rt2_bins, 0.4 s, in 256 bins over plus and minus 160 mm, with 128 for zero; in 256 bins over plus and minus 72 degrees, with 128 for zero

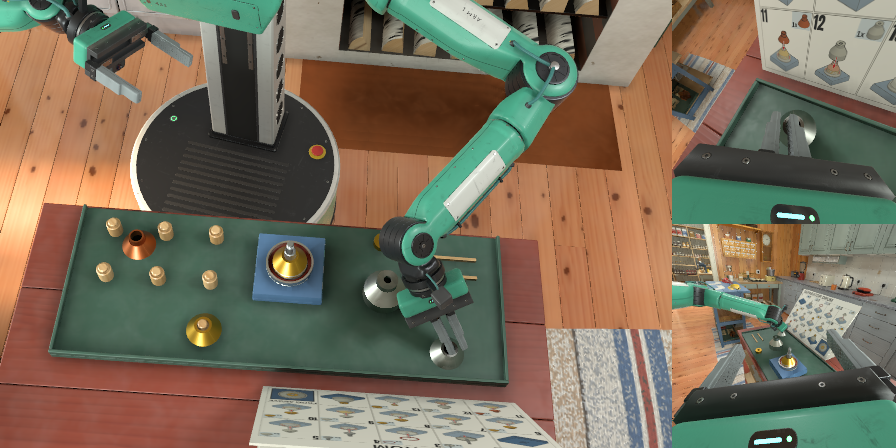R 408 39 317, 35 93 -7, 91 -32 25, 110. L 611 585 48, 43 58 -69, 47 -80 -37, 10. Base. Camera 1094 403 1233, -48 -5 -88, -22 97 7

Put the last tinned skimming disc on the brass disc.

0 128 128 128 128 128 128 0 127 129 125 128 128 128 231 128 128 128
